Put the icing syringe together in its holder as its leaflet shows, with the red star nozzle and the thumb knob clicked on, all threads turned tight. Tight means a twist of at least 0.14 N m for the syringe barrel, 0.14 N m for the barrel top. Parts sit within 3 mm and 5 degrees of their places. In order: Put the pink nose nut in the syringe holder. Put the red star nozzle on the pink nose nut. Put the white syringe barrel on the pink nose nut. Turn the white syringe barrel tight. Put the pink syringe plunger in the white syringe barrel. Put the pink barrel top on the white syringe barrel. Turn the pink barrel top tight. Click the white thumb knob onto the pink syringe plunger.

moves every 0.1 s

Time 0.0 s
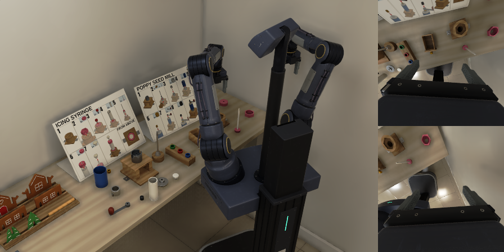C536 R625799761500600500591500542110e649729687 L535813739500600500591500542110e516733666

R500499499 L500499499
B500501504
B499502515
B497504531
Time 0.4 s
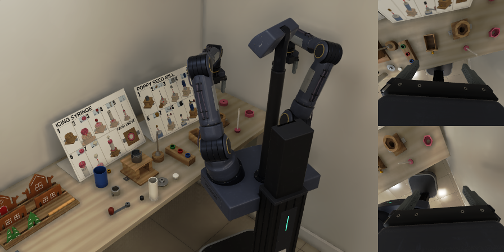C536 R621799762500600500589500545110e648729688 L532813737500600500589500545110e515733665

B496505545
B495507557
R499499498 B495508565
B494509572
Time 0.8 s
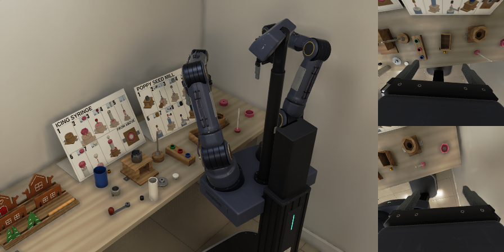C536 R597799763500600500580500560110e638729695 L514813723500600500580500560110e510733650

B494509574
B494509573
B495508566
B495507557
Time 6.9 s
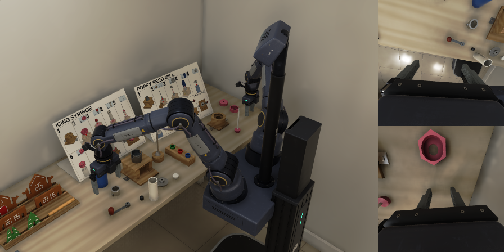C536 R589878794500600500557500582040e601758746 L425824590500600500560500580110e497736585

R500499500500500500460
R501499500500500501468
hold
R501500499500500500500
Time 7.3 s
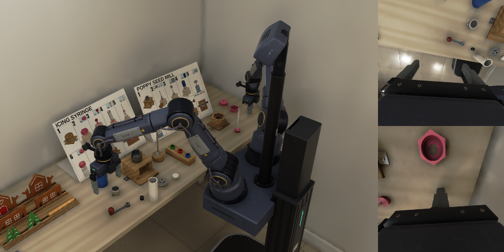C536 R589878794500600500557500582000e601758746 L425824590500600500560500580110e497736585

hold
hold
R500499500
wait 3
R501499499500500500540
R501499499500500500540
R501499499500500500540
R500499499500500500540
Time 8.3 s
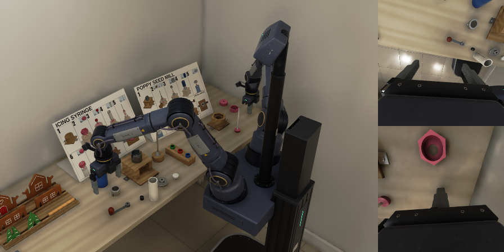C536 R589878794500600500557500582000e601758747 L425824590500600500560500580110e497736585

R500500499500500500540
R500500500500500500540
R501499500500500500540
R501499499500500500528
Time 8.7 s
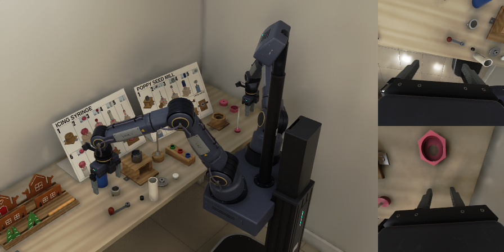C536 R589878794500600500557500582052e601758747 L425824590500600500560500580110e497736585

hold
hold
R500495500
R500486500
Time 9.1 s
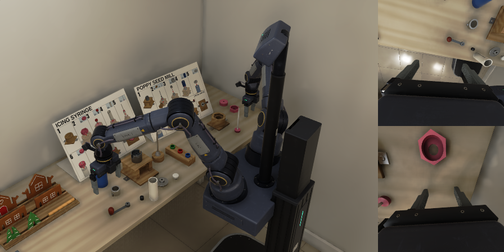C536 R589878794500600500557500582066e601758746 L425824590500600500560500580110e497736585

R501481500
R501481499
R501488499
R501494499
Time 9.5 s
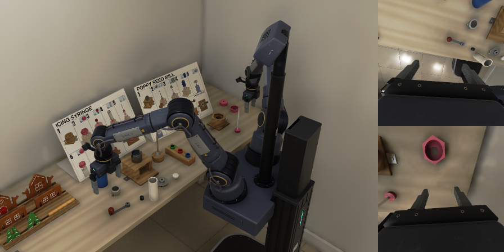C536 R589871794500600500557500582066e602754743 L425824590500600500560500580110e498736585

hold
hold
hold
R489494507501504500507
R476489516501508500500
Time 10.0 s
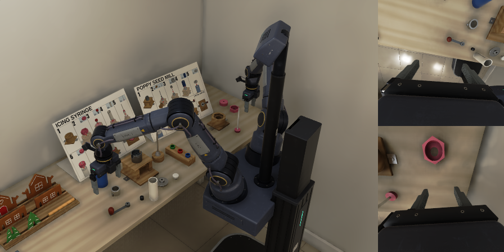C536 R588870795500600500559500581066e601754743 L425824590500600500560500580110e497736585

R465491523500511500500
R462498525500512500500
R466505521500510500500
R476509515500508501500
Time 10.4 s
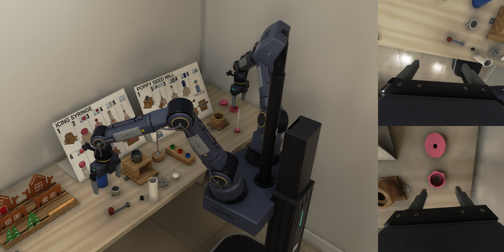C536 R573869805500600500571500571073e592760747 L425824590500600500560500580110e497736585

R488507508
hold
R500500500501500500500
hold
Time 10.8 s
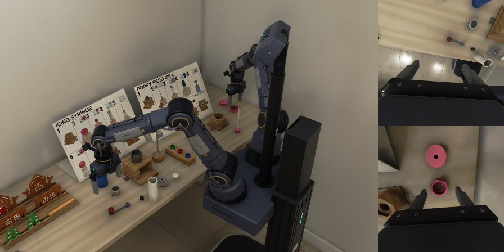C536 R570871807500600500574500568073e589763749 L425824590500600500560500580110e498736585

hold
R500501498500497500493
R500504497500493500500
R500505497500492500500
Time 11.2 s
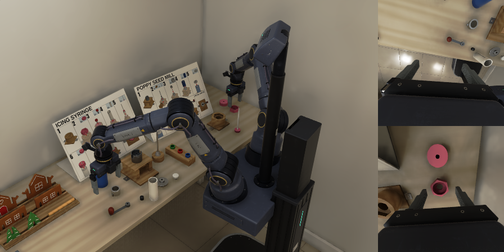C536 R569872806500600500570500571073e589763749 L425824590500600500560500580110e498736585

R500505497500492500500
R500504498500491500500
R501505498500492500500
R501508498500495500500
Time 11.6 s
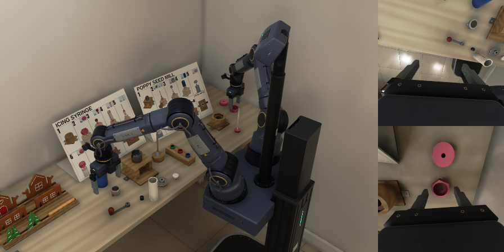C536 R569874806500600500561500579066e590764750 L425824590500600500560500580110e498736585

R500512498500497500500
R500510498
R501506499
hold
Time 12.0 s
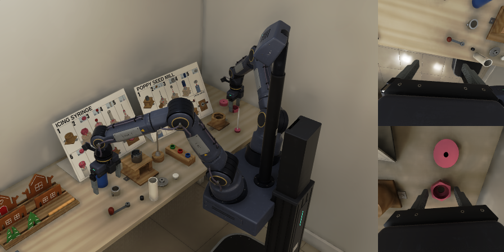C536 R569878805500600500559500581066e590766751 L425824590500600500560500580110e498736585

hold
R500499499500500500460
R500499499500500500460
R500499500500500500460
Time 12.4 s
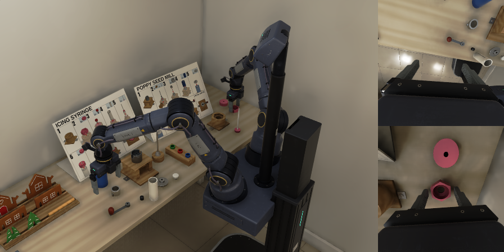C536 R569878805500600500559500581059e590767751 L425824590500600500560500580110e498736585

R500499500500500500460
R501499499500500500460
R501499499500500500490
R501499499500500500490
R500500500500500500490
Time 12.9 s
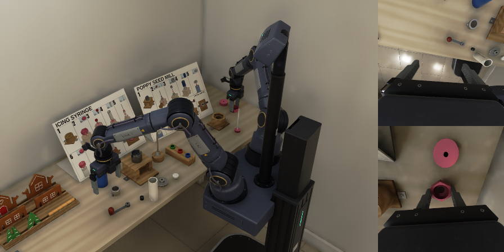C536 R569878805500600500559500581048e589767751 L425824590500600500560500580110e498736585

hold
hold
R501499499
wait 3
R499484498
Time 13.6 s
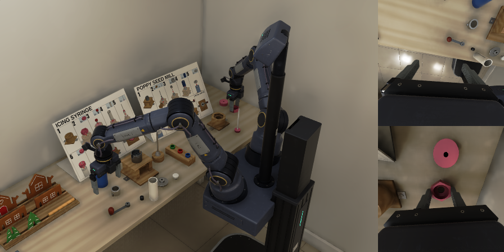C536 R569878805500600500559500581048e589767751 L425824590500600500560500580110e498736585

R496468495501502501500
R490459487501503501500
R484462478500503500500
R478468471499503499500
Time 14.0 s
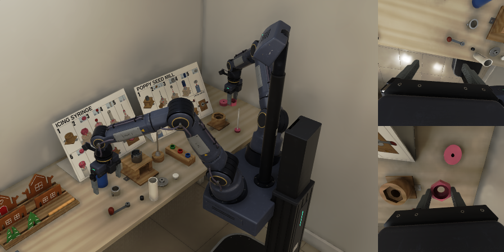C536 R564862799500600501562499578048e590756744 L425824590500600500560500580110e498736585

R474476467499503500500
R471483464500503500500
R470488463500503500500
R469492462499503500500
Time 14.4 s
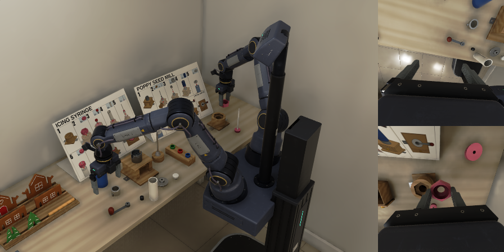C536 R553856786500600501565499576048e586747735 L425824590500600500560500580110e498736585

R471496464499503500500
R479506472500502500500
R486514481
R494512491500501501500
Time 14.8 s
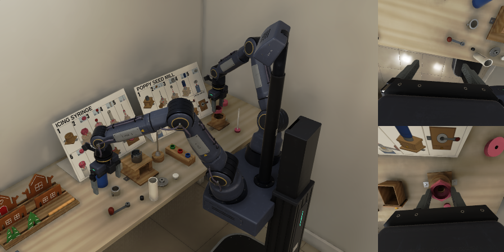C536 R543859773500600500568500574048e581745732 L425824590500600500560500580110e498736585

hold
hold
hold
hold
R502501499
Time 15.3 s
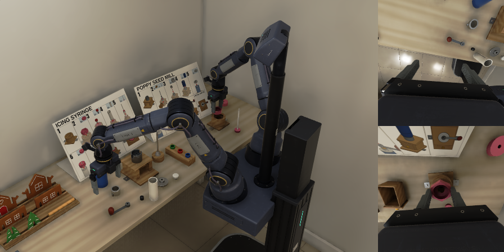C536 R542859773499600500568500573048e581746732 L425824590500600500560500580110e498736585

R503503498
R504504497
R504503497
R504503497
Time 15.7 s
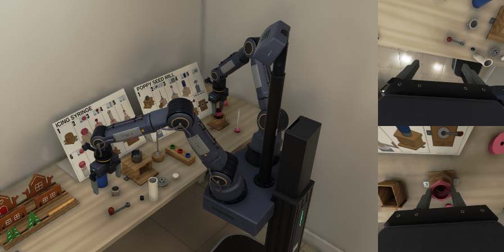C536 R544861772499600500568500573048e581746732 L425824590500600500560500580110e498736585

R504503497500501499500
R504503497
R503503497
R503504498
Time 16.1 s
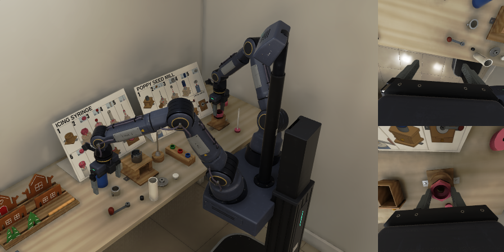C536 R545863771500600500569499573048e581746733 L425824590500600500560500580110e498736585

R502505499
R501505500
R501505499
R501504499
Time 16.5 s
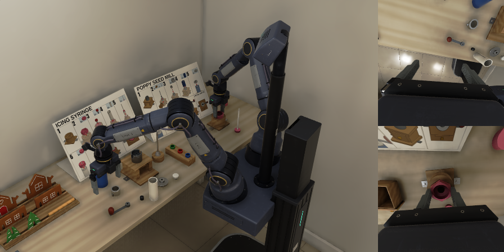C536 R545865771500600500569500573048e580747733 L425824590500600500560500580110e498736585

R501505499
R500505500
R500504500
R501504500
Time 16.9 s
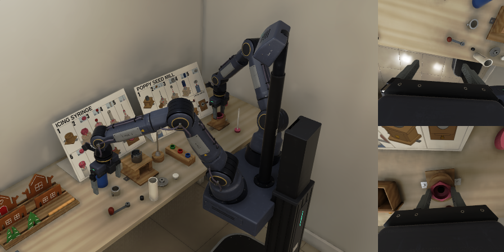C536 R545867771501600500569499573048e579748734 L425824590500600500560500580110e498736585

hold
hold
R501500499500500500515
hold
hold
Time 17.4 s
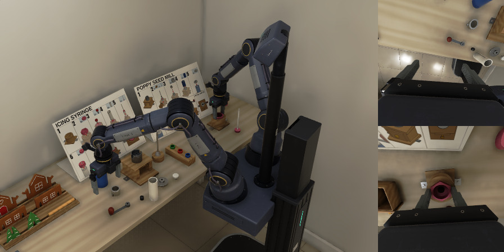C536 R545867771500600500569500573059e579748734 L425824590500600500560500580110e498736585

hold
R500497499500500500477
R497485495
R492474487500499501500
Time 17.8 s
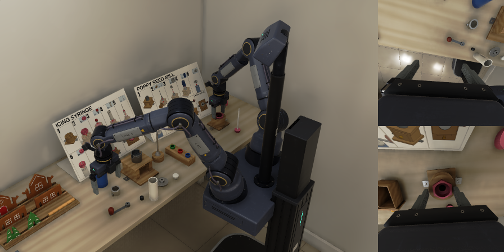C536 R544863770500600500569500573063e579747733 L425824590500600500560500580110e498736585

R483477475
R475488464
R471496458
R471500458499499500500
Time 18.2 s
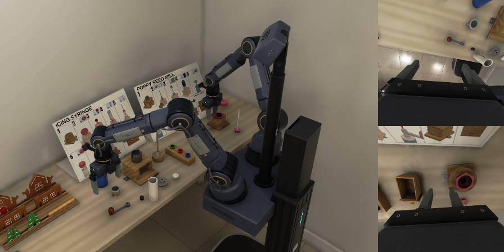C536 R533859755500600500568500573040e577742726 L425824590500600500560500580110e498736585

R471501457
R471501457500499500500
R471501456500499500500
R471501458500499500500
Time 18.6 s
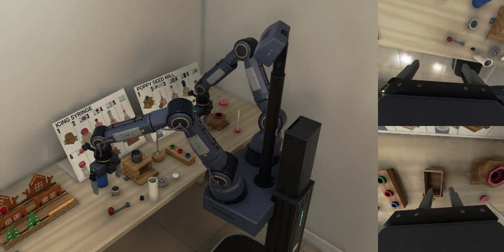C536 R520860737500600500567500574040e568741719 L425824590500600500560500580110e498736585

R471501458
R470501457500499500500
R471501458
R471501457500499501500
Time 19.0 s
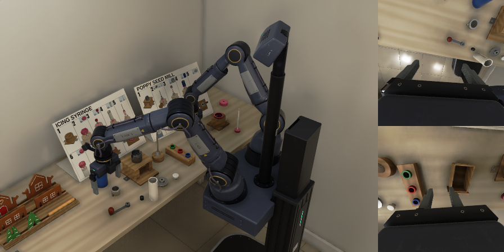C536 R507860719500600500566499575040e558742711 L425824590500600500560500580110e498736585

R472501458e479506484
R472502459499499500500e478508483
R477507467499499500500e478510485
R484510476
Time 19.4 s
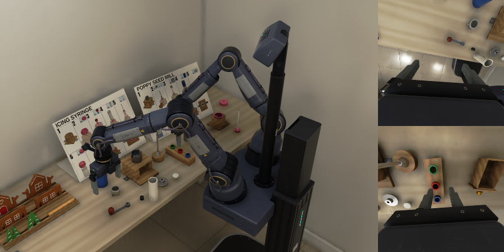C536 R496863703501600500565500576040e549745703 L425824590500600500560500580110e498736585

R492508487
R498503495
hold
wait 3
R502499501
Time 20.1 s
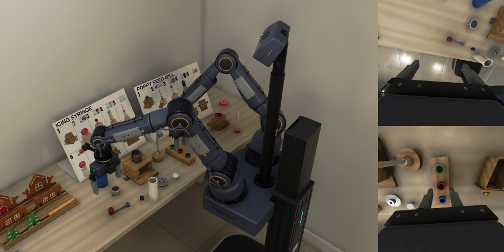C536 R494864701500600500565500576040e546747702 L425824590500600500560500580110e498736585

hold
R502499501
hold
hold
hold
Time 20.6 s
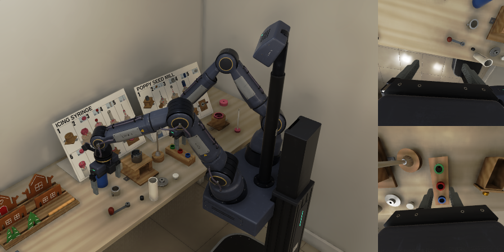C536 R495864701500600500565500576040e546746702 L425824590500600500560500580110e498736585

R501506501
R500513501
R500515501
R500512500
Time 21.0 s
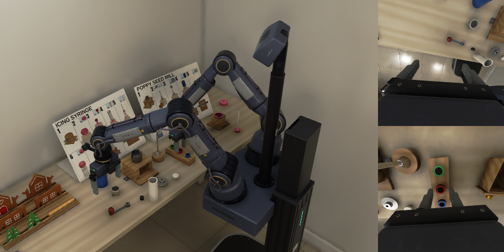C536 R494869701500600500565500576040e544749702 L425824590500600500560500580110e498736585

R501508500
R501505500
R501502500
hold
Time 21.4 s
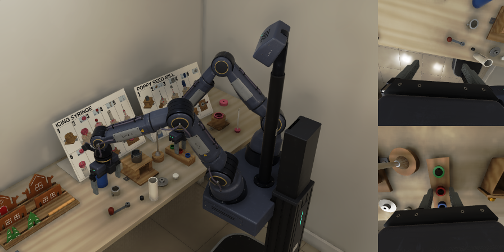C536 R494871701500600500565500576040e542750702 L425824590500600500560500580110e498736585

R501499500501500500460
hold
hold
hold
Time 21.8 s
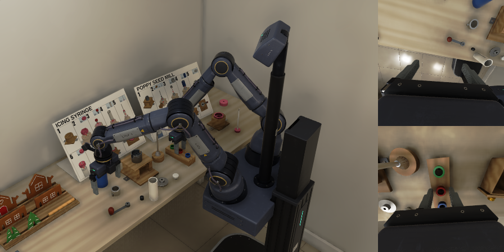C536 R494871701500600501565499576034e542750702 L425824590500600500560500580110e498736585

hold
hold
hold
hold
R502481501499499501500
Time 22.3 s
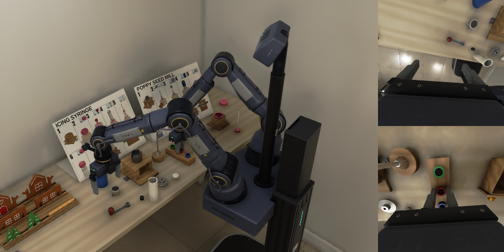C536 R494870701500600500565500576025e542750702 L425824590500600500560500580110e498736585

R504463504
R512457515500498500500
R522464528500497499500
R529475539500497500500
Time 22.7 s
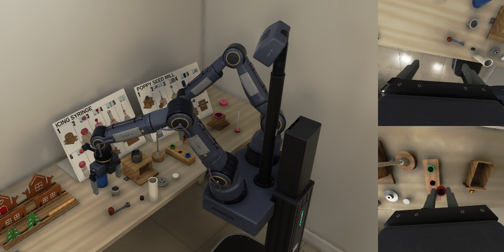C536 R500854709500600500562500578025e554742705 L425824590500600500560500580110e498736585

R532484545500497500500
R534491546500497500500
R534495545500497500500
R534496546500497500500
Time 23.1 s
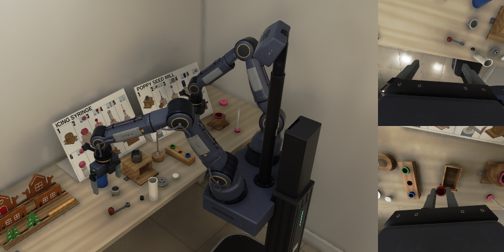C536 R514851729499600499558501581025e568738714 L425824590500600500560500580110e497736585

R534496546500497499500
R534496546500497499500
R533496546501497500500
R533496546501497500500
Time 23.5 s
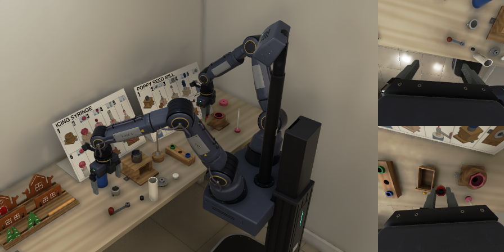C536 R528849748500600500555500584025e578738720 L425824590500600500560500580110e497736585

R534497546500497500500
R534498546500497500500
R532502543500497500500
R526511535501497500500
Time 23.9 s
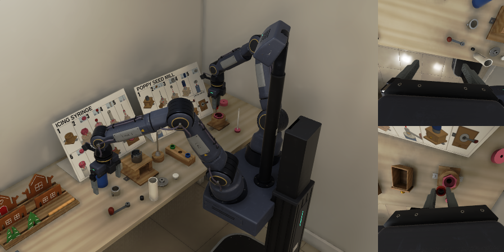C536 R542849767500600499551501586025e585740726 L425824590500600500560500580110e497736585

R518519523
R509514511
R503504503500500500500
hold
hold
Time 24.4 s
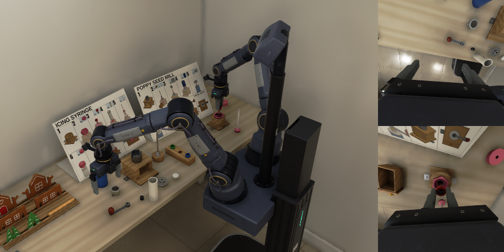C536 R545854772500600500550500587025e585743730 L425824590500600500560500580110e497736585

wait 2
R500500499
hold
R500499499
hold
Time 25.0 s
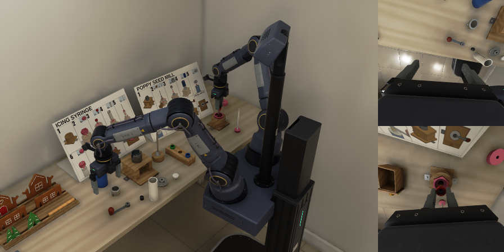C536 R545854771500600500550500587025e585743730 L425824590500600500560500580110e497736585

R501499499
hold
R501504499
R501511499
R501516500
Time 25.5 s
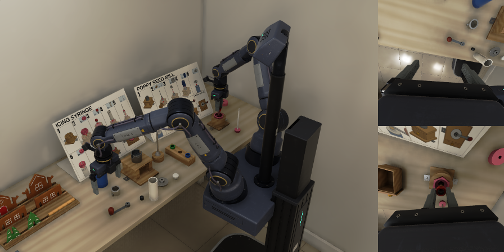C536 R545856771500600500550500587025e584744731 L425824590500600500560500580110e497736585

R501518500
R501518499
R501517499
R501512500
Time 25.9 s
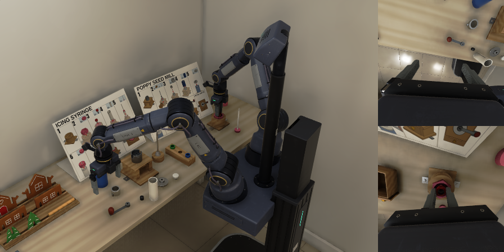C536 R545865771500600500550500587025e581747734 L425824590500600500560500580110e497736585

R501506500
hold
hold
R501499499500500500512
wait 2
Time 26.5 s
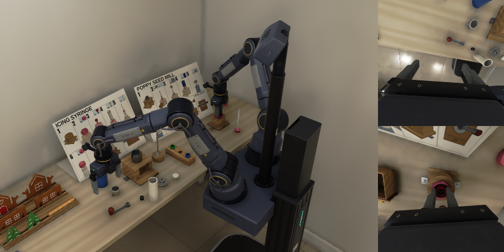C536 R545866771500600500550500587025e581748734 L425824590500600500560500580110e497736585

hold
hold
hold
R498492496500498500519
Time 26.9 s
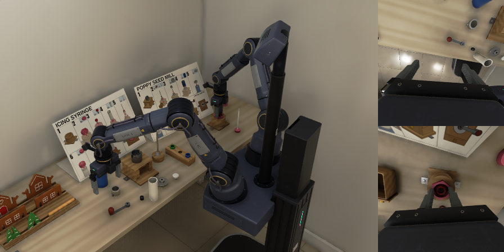C536 R545865771500600500550500587044e581748734 L425824590500600500560500580110e497736585

R494478489500495500500
R488473477500493500500
R481479463500491500500
R476489454500489500500
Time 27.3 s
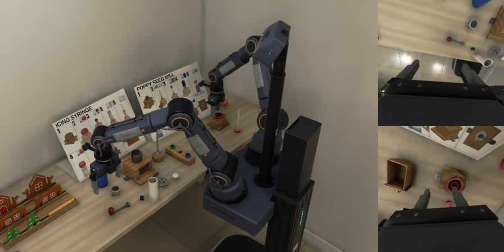C536 R538856759500600500539500592056e582742728 L425824590500600500560500580110e498736585

R475494452500489500500
R475495452500489500500
R475495452500489500500
R475495453500490500500
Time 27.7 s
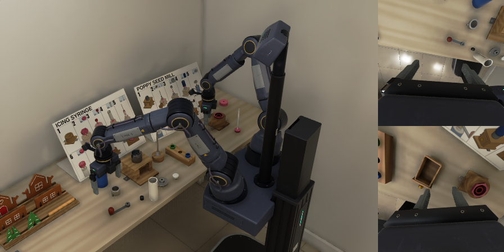C536 R527854739500600500524500597056e578739721 L425824590500600500560500580110e497736585

R474495451499489500500
R474495451499489500500
R475496452500489500500
R475496452500489501500
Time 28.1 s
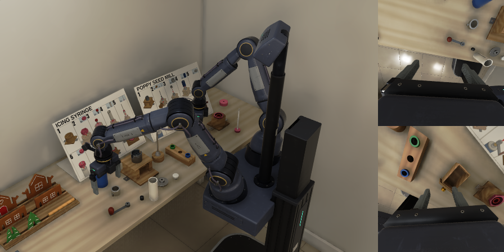C536 R515853719500600500508499600056e571738715 L425824590500600500560500580110e497736585

R475495452499489501500
R475495453499490500500
R475495452500490500500
R474495452500489500500
